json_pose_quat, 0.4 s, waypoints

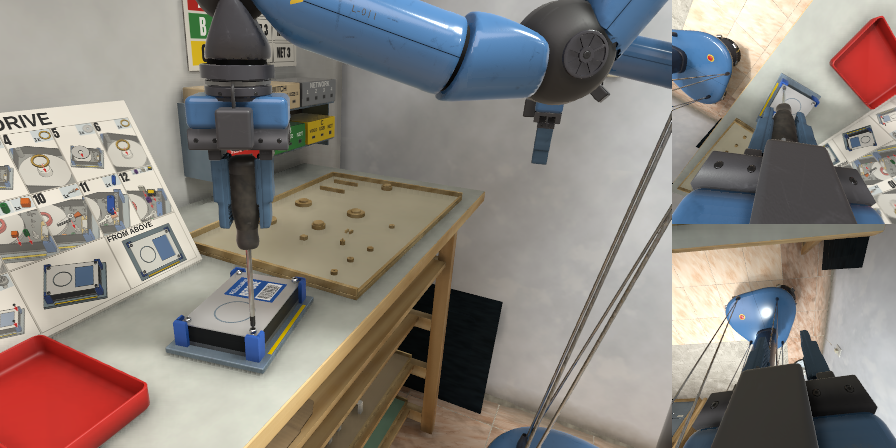R 222 -225 150, 1 0 -100, -5 -100 0, 45. L 546 421 190, 0 0 -100, 93 38 0, 30. Base. Camera 300 830 360, 31 -88 -36, -94 -34 2
{"right": {"position": [0.222, -0.225, 0.150], "rotation": [0.000, -1.000, 0.027, -0.004], "gripper": 0.045}, "left": {"position": [0.546, 0.421, 0.190], "rotation": [0.002, -0.558, -0.830, 0.002], "gripper": 0.030}, "base": [0.000, 0.000, 0.000]}

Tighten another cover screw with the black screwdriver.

{"left": {"position": [0.545, 0.420, 0.187], "rotation": [0.003, -0.278, -0.961, 0.001], "gripper": 0.000}}
